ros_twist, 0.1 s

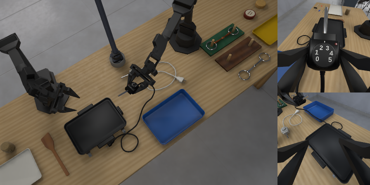R 296 -311 230, 41 67 -62, 85 -52 0, 66. L 331 -21 200, 26 -78 -57, -95 -32 1, 54. Camera 869 -151 1232, -43 13 -89, 42 91 -7

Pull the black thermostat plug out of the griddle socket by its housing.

right_twist: {linear: {x: 0.000, y: 0.000, z: 0.000}, angular: {x: 0.00, y: 0.00, z: 0.00}}
right_gripper: {position: 0.066}
left_twist: {linear: {x: 0.016, y: -0.051, z: 0.207}, angular: {x: -0.41, y: -0.15, z: -0.11}}
left_gripper: {position: 0.044}
